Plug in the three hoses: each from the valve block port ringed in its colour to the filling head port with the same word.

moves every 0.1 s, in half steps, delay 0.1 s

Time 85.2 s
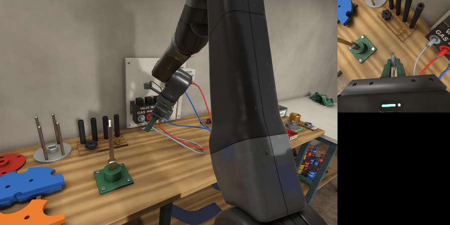C523 R487583411454588508516500599013e523467338

R557424552500532500500
R562426551500534500500
R564428552502536501500
R563428554502536501500
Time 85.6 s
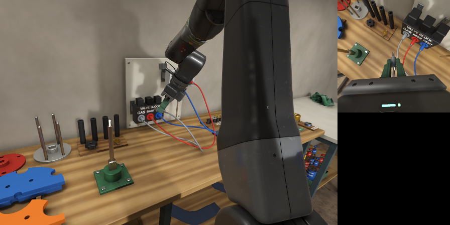C523 R499567422457588518540501592013e529464333

R563428554500534500500
R563430554501534498500
R565430555501534498500
R564432557500532500500
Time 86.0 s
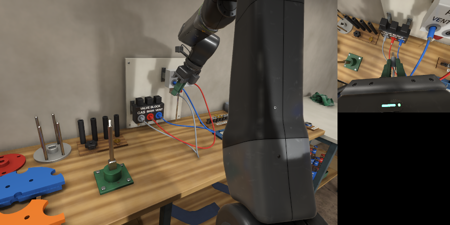C523 R513552434463588529562500579013e533463331

R565438559500530500500
R565448566502530501500
R559466570503528499500
R533514564501524498500
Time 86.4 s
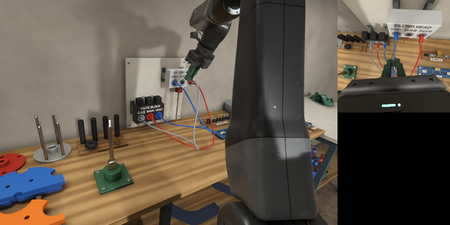C523 R527539447471588537578500562013e536464335

R505556553500520500500
R483564545
R476550540
R477528532
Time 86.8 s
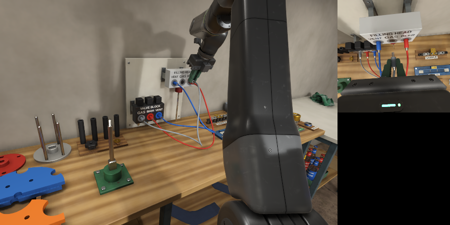C523 R530547460476588540586500551013e536471346

R482512525
R489500513
R495498502
hold
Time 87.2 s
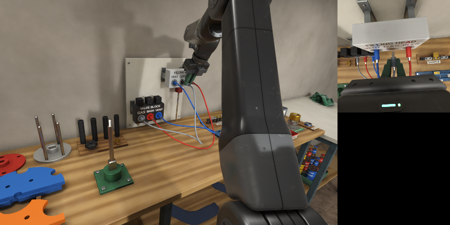C523 R527551466476588540586500551013e534475352

hold
hold
hold
hold
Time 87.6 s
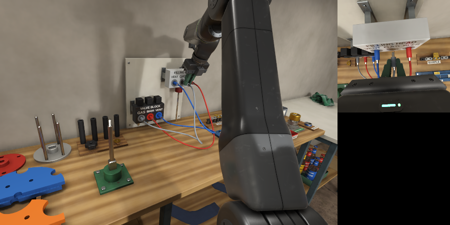C523 R527551466476588540586500551013e534475352

hold
hold
hold
hold
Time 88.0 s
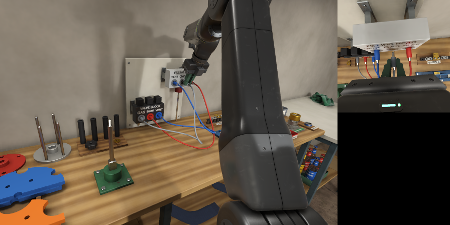C523 R527551466476588540586500551013e534475352

hold
R496498500
R494498504
R493498508
R493498508
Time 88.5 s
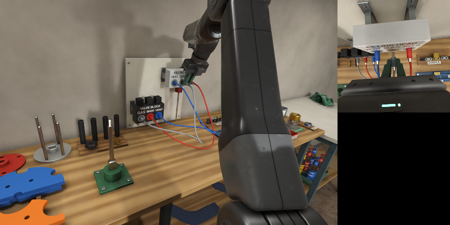C523 R526551467476588540586500551013e534476353

R493498508
R492498510
hold
hold
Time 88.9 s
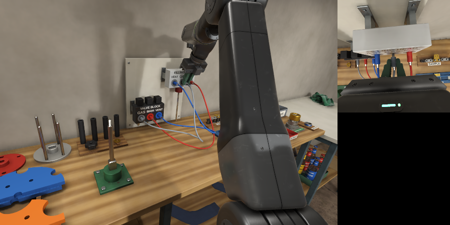C523 R525551469476589540586500551013e533477355

hold
R491498512
R486498520
R481498527503502499500
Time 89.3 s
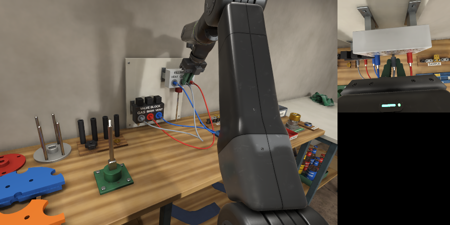C523 R524551469476589539586500551013e533478356

R480498529
R480498529
hold
R483500528
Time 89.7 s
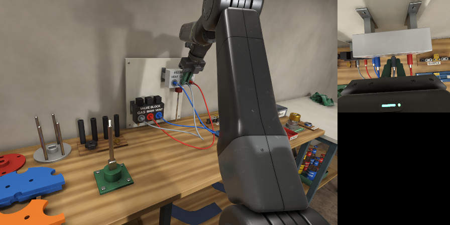C523 R524551470478590537586500550013e532481358

R484500524
R490500515
R494498504
R499498497
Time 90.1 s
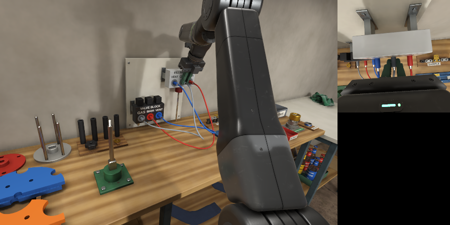C523 R524551471478590538586500550013e531481358

R500498494
R500498494
hold
hold
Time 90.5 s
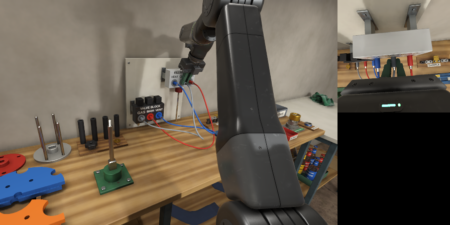C523 R524551471477589541587499550013e532478356

hold
R500498494500500500517
hold
hold
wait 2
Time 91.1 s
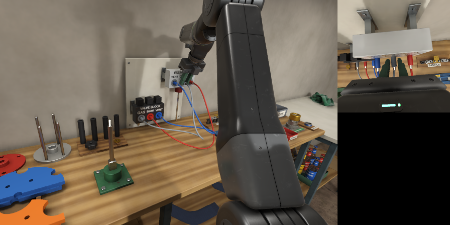C523 R524551470477588541587499550030e532478355

hold
R504486489
R512464475
R523446457503500503500
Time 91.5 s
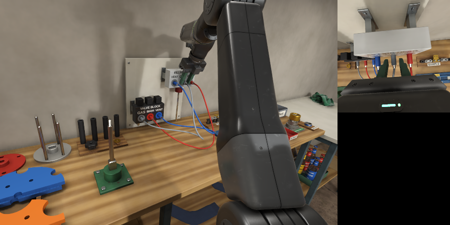C523 R525549469477589541587499550030e532478355

R532440444509500505500
R538442433514500508532
R541452428517498511500
R539464431515500510540
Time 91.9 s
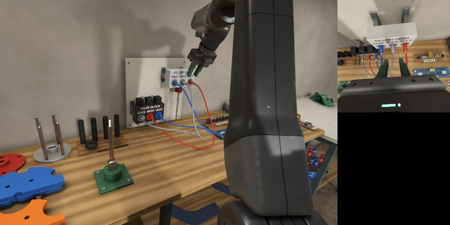C523 R531538457473584547586499550030e536468341

R536472439512500507540
R528478449507500505540
R522484459502500501536
R512490475
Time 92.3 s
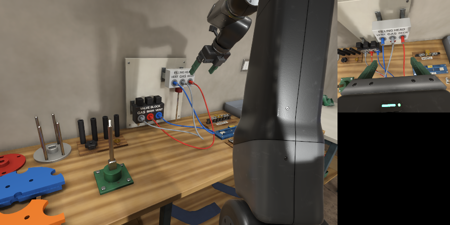C523 R539532445469578554587500550106e541460326

R505496487
hold
hold
hold
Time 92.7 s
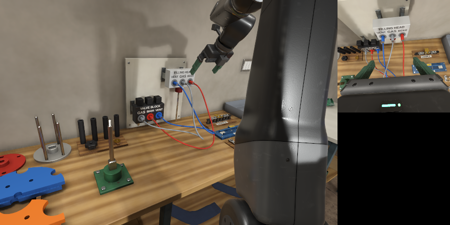C523 R540532443469579553586499550110e541459323

hold
hold
hold
hold
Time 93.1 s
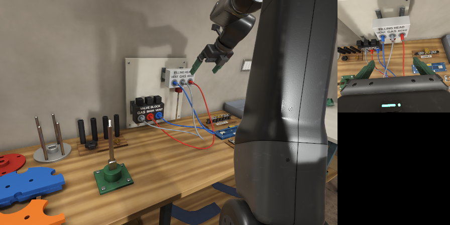C523 R540532443469579553586500550110e541459323

R499498497
hold
